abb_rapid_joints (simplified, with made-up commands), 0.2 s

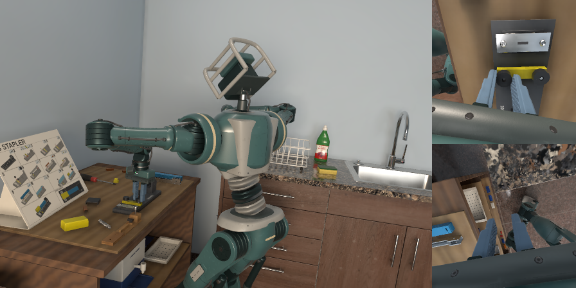R joints 126 72 -120 125 -79 87 -70, 356 -299 182, 0 0 -100, -86 -50 0, 25. L joints 98 69 -117 136 -102 75 -7, 304 255 57, 0 0 -100, 96 27 0, 24. Torso joints 385. Base. Camera -863 1128 577, 65 -73 -19, -73 -68 9
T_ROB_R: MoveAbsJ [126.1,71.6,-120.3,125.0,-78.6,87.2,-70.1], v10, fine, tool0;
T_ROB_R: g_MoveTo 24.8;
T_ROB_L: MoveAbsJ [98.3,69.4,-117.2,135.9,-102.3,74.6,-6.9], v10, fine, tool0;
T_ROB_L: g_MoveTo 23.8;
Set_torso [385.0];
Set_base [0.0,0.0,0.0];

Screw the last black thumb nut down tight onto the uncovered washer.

T_ROB_R: MoveAbsJ [126.3,71.5,-120.2,124.9,-78.5,87.4,-70.2], v10, fine, tool0;
T_ROB_L: MoveAbsJ [99.1,69.1,-117.8,135.7,-101.6,74.7,-34.4], v20, fine, tool0;
T_ROB_L: g_MoveTo 16.6;
Set_torso [384.1];
Set_base [0.0,-0.1,0.0];
